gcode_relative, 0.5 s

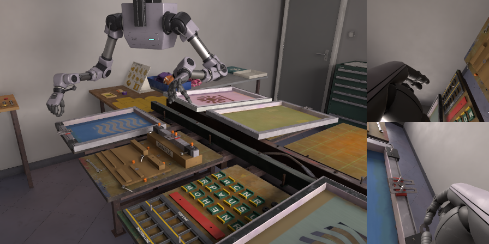R 444 -374 87, -2 1 -100, 96 26 -1, 5, tips 16 31 109, 22 57 110, 5 45 64, -12 42 57, -28 39 52. L 427 413 282, 42 53 -74, -90 36 -26, 96, tips 15 12 123, 26 -105 124, 5 -106 125, -16 -106 122, -40 -102 103. Base. Camera 1549 969 668, -84 -41 -36, -44 90 0

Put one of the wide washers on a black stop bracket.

T1 G91 G1 X-4.4 Y-17.0 Z-13.4 A-0.1 B-0.1 C-2.9 S0.0
